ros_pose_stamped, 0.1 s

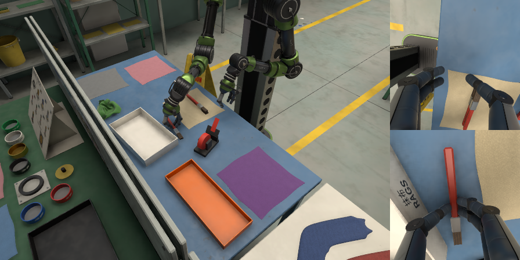R 617 80 18, 0 -1 -100, -99 13 -1, 9, tips 0 -15 145, 12 12 147, -12 11 147. L 326 173 77, 0 0 -100, 100 6 0, 39, tips 0 29 145, 12 -28 146, -12 -28 146. Base. Camera 1062 915 944, -40 -57 -72, -80 60 -3
right_pose: {position: {x: 0.6175, y: 0.0799, z: 0.0175}, orientation: {x: -0.658, y: 0.753, z: -0.004, w: 0.000}}
right_gripper: {position: 0.0093}
right_thumb: {thumb_x: 0.0000, thumb_y: -0.0148, thumb_z: 0.1448}
right_index: {index_x: 0.0115, index_y: 0.0117, index_z: 0.1467}
right_middle: {middle_x: -0.0115, middle_y: 0.0114, middle_z: 0.1468}
left_pose: {position: {x: 0.3263, y: 0.1727, z: 0.0772}, orientation: {x: 0.685, y: 0.729, z: 0.000, w: 0.001}}
left_gripper: {position: 0.0395}
left_thumb: {thumb_x: 0.0000, thumb_y: 0.0288, thumb_z: 0.1453}
left_index: {index_x: 0.0115, index_y: -0.0276, index_z: 0.1465}
left_middle: {middle_x: -0.0115, middle_y: -0.0279, middle_z: 0.1465}
base: {forward: 0.0000, left: 0.0000, turn_left: 0.000}

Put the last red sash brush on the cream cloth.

right_pose: {position: {x: 0.6169, y: 0.0800, z: 0.0187}, orientation: {x: -0.658, y: 0.753, z: -0.004, w: 0.000}}
right_gripper: {position: 0.0000}
right_thumb: {thumb_x: 0.0000, thumb_y: -0.0007, thumb_z: 0.1389}
right_index: {index_x: 0.0115, index_y: 0.0005, index_z: 0.1418}
right_middle: {middle_x: -0.0115, middle_y: -0.0008, middle_z: 0.1421}
left_pose: {position: {x: 0.3264, y: 0.1726, z: 0.0772}, orientation: {x: 0.685, y: 0.729, z: 0.000, w: 0.001}}
left_index: {index_x: 0.0115, index_y: -0.0269, index_z: 0.1464}
left_middle: {middle_x: -0.0115, middle_y: -0.0281, middle_z: 0.1464}
base: {forward: 0.0000, left: 0.0002, turn_left: 0.000}
